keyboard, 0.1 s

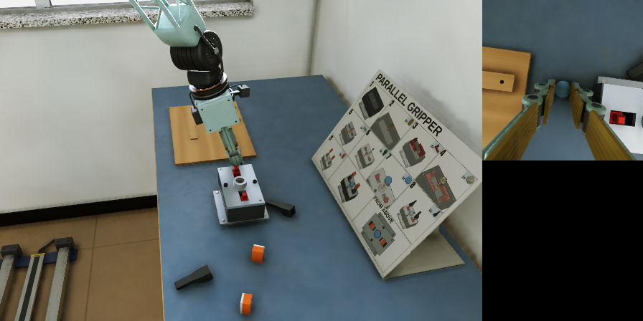R -1 678 877, 27 96 5, 19 0 -98, 27. Camera 710, 1 60 80, 100 -1 0

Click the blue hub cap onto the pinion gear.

> r6 x27
